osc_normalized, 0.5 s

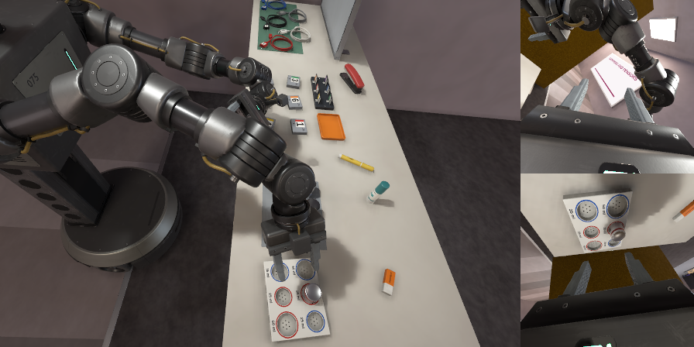R 744 -408 137, 25 -51 -82, 95 31 10, 62. L 594 -137 235, -30 -92 25, -63 39 68, 66. Camera 622 -526 644, 6 56 -83, 100 2 9

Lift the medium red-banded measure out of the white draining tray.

[0.157, -0.010, -0.136, -0.120, 0.059, 0.357, -0.13, 0.438, 0.042, -0.133, -0.112, 0.436, 0.297, -0.20]
